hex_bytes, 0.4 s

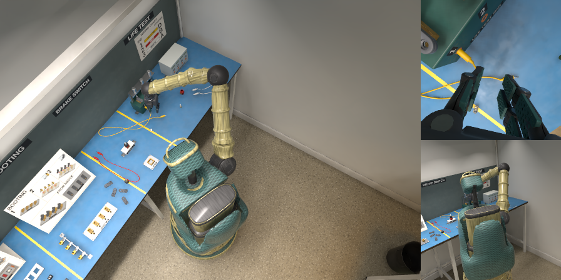R -405 1748 1071, -3 100 3, 99 3 -12, 37. Base. Camera 1847, -1 90 43, 100 1 0

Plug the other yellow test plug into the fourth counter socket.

7C18A58207DE80EBA6A30800800800
